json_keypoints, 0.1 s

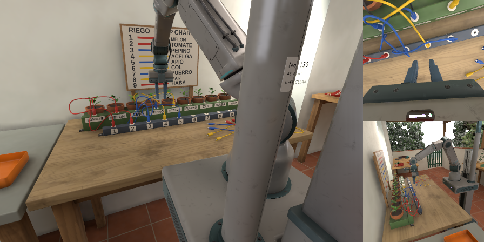R 599 121 168, 7 0 -100, -9 -100 -1, 25. Base. Camera -228 299 367, 88 -30 -36, -32 -95 1
{"arm": {"points": [590.4, 121.1, 287.9, 600.7, 143.3, 168.3, 596.5, 98.8, 168.0]}, "base": [0.0, 0.0, 0.000]}

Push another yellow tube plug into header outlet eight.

{"arm": {"points": [592.1, 66.5, 285.9, 576.1, 93.4, 168.0, 566.5, 49.7, 167.8]}, "base": [-0.1, 0.0, 0.000]}
